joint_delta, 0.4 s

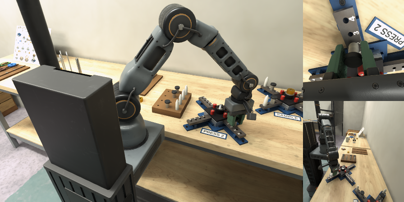R joints 56 30 106 -1 45 84, 306 -369 927, -1 1 -100, -65 76 1, 27. Torso joints 515. Base. Camera -430 -374 1465, 74 40 -54, 45 -89 -5

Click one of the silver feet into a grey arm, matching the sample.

R500502503500496500492 B500500500
